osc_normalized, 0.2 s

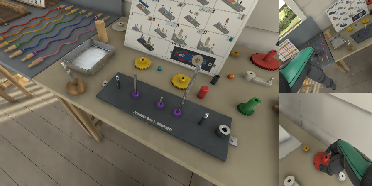R 630 -504 92, 8 34 -94, 97 -23 0, 20, tips 15 22 124, 15 71 125, 7 44 74, -10 40 66, -21 39 60. L 423 448 305, -4 -9 -100, -90 44 -1, 96, tips 15 12 123, 21 -106 124, 4 -106 125, -13 -107 122, -28 -104 102. Base. Head 0 34. Camera 219 0 356, 61 0 -79, 0 -100 0

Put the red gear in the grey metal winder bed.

[0.101, -0.092, -0.037, -0.002, 0.005, -0.005, 0.58, 0.000, 0.000, 0.000, 0.000, 0.000, 0.000, 0.000, 0.000, 0.000, 0.000, 0.000, 0.000, 0.000, 0.000, 0.000, 0.000, 0.000, 0.000, 0.000, 0.000, 0.000, -1.00, 0.000, 0.000, 0.000, 0.000, 0.000, 0.000, 0.000, 0.000, 0.000, 0.000, 0.000, 0.000, 0.000, 0.000, 0.000, 0.000, 0.000, 0.000, 0.000, 0.000]
